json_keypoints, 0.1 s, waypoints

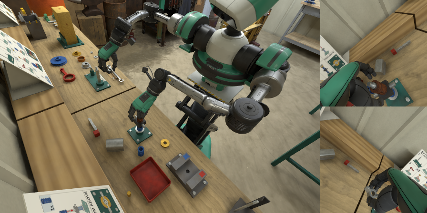R 451 -366 252, -1 0 -100, 100 -9 -1, 16, tips 15 29 124, 24 59 126, 6 61 125, -10 43 56, -22 42 51. L 476 -96 166, -1 0 -100, -100 8 1, 57, tips 15 -11 124, 24 -82 126, 6 -82 125, -10 -40 66, -22 -39 60. Camera 780 274 755, -52 -43 -74, -72 69 10
{"right": {"points": [452.8, -365.6, 372.1, 433.5, -364.0, 252.3, 469.1, -367.2, 251.9], "thumb": [14.7, 29.1, 124.0], "index": [23.6, 58.9, 125.7], "middle": [5.6, 60.7, 125.0], "ring": [-9.9, 43.4, 55.6], "little": [-21.9, 42.1, 50.8]}, "left": {"points": [476.7, -95.8, 285.7, 437.8, -93.2, 166.0, 514.2, -99.4, 165.5], "thumb": [14.8, -10.7, 124.4], "index": [23.9, -82.3, 125.5], "middle": [6.4, -82.4, 125.3], "ring": [-10.2, -39.8, 66.1], "little": [-21.7, -39.4, 59.5]}}

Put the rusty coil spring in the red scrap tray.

{"right": {"points": [451.3, -364.4, 372.0, 440.7, -364.0, 252.0, 462.0, -366.1, 252.0], "thumb": [16.9, 48.8, 118.0], "index": [21.5, 47.9, 121.6], "middle": [5.2, 52.1, 121.1], "ring": [-10.0, 43.6, 55.4], "little": [-21.5, 42.1, 50.8]}, "left": {"points": [476.7, -96.2, 285.9, 442.2, -93.6, 166.1, 509.8, -98.5, 165.7], "thumb": [14.8, -15.7, 124.4], "index": [23.9, -77.3, 125.5], "middle": [6.4, -77.4, 125.3], "ring": [-10.3, -40.0, 65.5], "little": [-21.3, -39.6, 58.5]}}
